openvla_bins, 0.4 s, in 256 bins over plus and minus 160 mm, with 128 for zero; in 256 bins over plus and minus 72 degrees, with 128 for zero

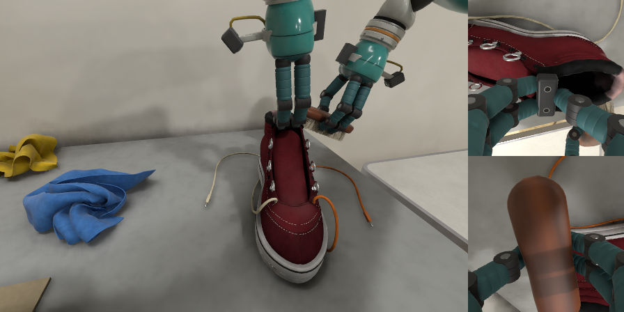R 185 -72 421, -38 80 46, 1 51 -86, 27, tips 0 -21 144, 12 22 146, -12 25 147. L 84 -64 326, 14 79 60, 3 -61 79, 12, tips 0 15 144, 12 -14 146, -12 -13 145. Base. Head -12 30. Camera 1060, 0 -86 -50

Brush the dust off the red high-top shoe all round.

127 122 135 121 125 127 25 128 128 128 128 128 128 128 128 128 127 130 130 128 128 128 0 128 128 128 128 128 128 128 128 128 128 128 128 128 128
